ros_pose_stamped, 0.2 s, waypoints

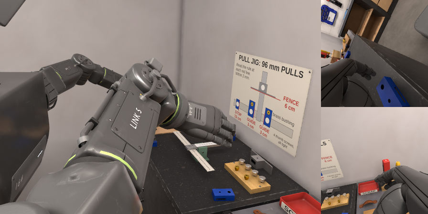R 493 -36 340, 20 72 -66, 97 -25 3, 81, tips 13 -10 103, 18 89 104, 3 90 105, -11 90 102, -24 88 86. L 408 573 45, 34 5 -94, -13 99 1, 79, tips 13 6 104, 20 -85 106, 5 -86 105, -9 -34 56, -18 -33 50. Base. Camera 368 -547 561, 7 94 -33, 100 -6 2
right_pose: {position: {x: 0.4935, y: -0.0361, z: 0.3396}, orientation: {x: -0.716, y: -0.565, z: -0.332, w: 0.241}}
right_gripper: {position: 0.0806}
right_thumb: {thumb_x: 0.0125, thumb_y: -0.0103, thumb_z: 0.1033}
right_index: {index_x: 0.0178, index_y: 0.0890, index_z: 0.1043}
right_middle: {middle_x: 0.0033, middle_y: 0.0896, middle_z: 0.1053}
right_ring: {ring_x: -0.0106, ring_y: 0.0899, ring_z: 0.1022}
right_little: {little_x: -0.0236, little_y: 0.0878, little_z: 0.0858}
left_pose: {position: {x: 0.4085, y: 0.5731, z: 0.0451}, orientation: {x: -0.062, y: 0.983, z: 0.016, w: 0.172}}
left_gripper: {position: 0.0791}
left_thumb: {thumb_x: 0.0127, thumb_y: 0.0065, thumb_z: 0.1045}
left_index: {index_x: 0.0199, index_y: -0.0849, index_z: 0.1055}
left_middle: {middle_x: 0.0052, middle_y: -0.0856, middle_z: 0.1053}
left_ring: {ring_x: -0.0087, ring_y: -0.0336, ring_z: 0.0555}
left_little: {little_x: -0.0180, little_y: -0.0332, little_z: 0.0502}
base: {forward: 0.0000, left: 0.0000, turn_left: 0.000}

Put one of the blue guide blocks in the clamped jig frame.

right_pose: {position: {x: 0.4930, y: -0.0364, z: 0.3401}, orientation: {x: -0.716, y: -0.565, z: -0.332, w: 0.241}}
left_pose: {position: {x: 0.4093, y: 0.5737, z: 0.0381}, orientation: {x: -0.062, y: 0.983, z: 0.013, w: 0.175}}
left_gripper: {position: 0.0790}
left_thumb: {thumb_x: 0.0126, thumb_y: 0.0062, thumb_z: 0.1045}
left_index: {index_x: 0.0200, index_y: -0.0849, index_z: 0.1055}
left_middle: {middle_x: 0.0052, middle_y: -0.0854, middle_z: 0.1053}
left_ring: {ring_x: -0.0087, ring_y: -0.0336, ring_z: 0.0554}
left_little: {little_x: -0.0178, little_y: -0.0333, little_z: 0.0502}
